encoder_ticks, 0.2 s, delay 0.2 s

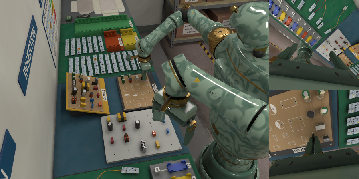R joints 84 89 -97 112 104 -81 48, 367 -467 32, 0 0 -100, 0 -100 0, 5. L joints 148 36 -113 104 162 -108 125, 437 165 359, 0 0 -100, 50 -87 0, 110. Torso joints 278. Base. Camera 627 589 931, -14 -72 -68, -98 20 -1
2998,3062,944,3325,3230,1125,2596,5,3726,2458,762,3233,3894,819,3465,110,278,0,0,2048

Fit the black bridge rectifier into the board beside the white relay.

2984,3053,937,3312,3213,1152,2586,0,3726,2458,763,3233,3894,819,3465,110,278,0,0,2048
